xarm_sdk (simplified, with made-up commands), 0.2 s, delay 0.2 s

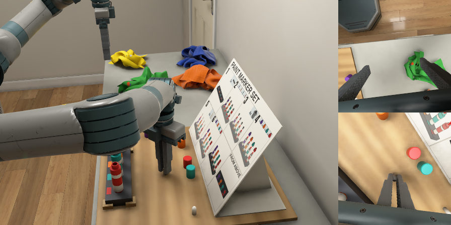R 595 -92 37, 0 0 -100, 67 -74 0, 10. L 456 396 244, 0 0 -100, 0 100 0, 128. Camera 496 -974 746, 12 86 -50, 99 -16 -4
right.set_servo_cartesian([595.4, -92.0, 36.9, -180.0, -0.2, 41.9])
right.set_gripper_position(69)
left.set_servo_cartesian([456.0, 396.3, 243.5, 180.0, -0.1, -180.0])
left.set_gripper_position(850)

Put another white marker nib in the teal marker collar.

right.set_servo_cartesian([573.7, -93.2, 82.5, -180.0, -0.1, 41.9])
right.set_gripper_position(1)
left.set_servo_cartesian([456.0, 396.3, 243.5, 179.9, -0.1, -180.0])
